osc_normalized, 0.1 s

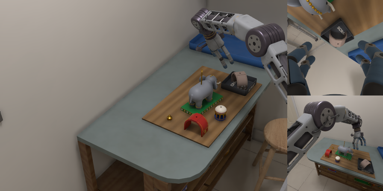R 871 -403 211, -29 -37 -88, 77 -64 1, 101, tips 18 -59 147, 18 58 147, -18 58 147, -18 -58 147. Base. Camera 244 1106 1131, 49 -66 -58, -82 -57 -5

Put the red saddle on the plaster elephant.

[0.018, 0.163, 0.061, -0.001, -0.002, 0.074, -0.61, 0.000, 0.000, 0.000, 0.000, 0.000, 0.000, 0.000, 0.000, 0.000, 0.000, 0.000, 0.000, 0.000, 0.000, 0.000]
